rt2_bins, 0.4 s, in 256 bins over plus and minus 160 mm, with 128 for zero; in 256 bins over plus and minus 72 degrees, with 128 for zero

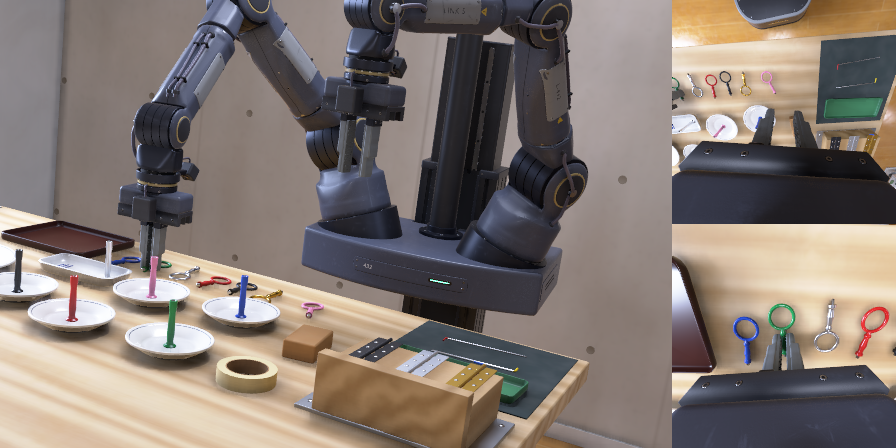R 493 -345 813, 1 0 -100, -1 100 0, 6. L 517 -9 1031, 0 0 -100, 26 97 0, 26. Camera 1753 424 1223, -92 -34 -21, -36 92 12

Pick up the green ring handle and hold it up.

0 128 128 149 128 130 128 255 128 128 128 128 128 128 194
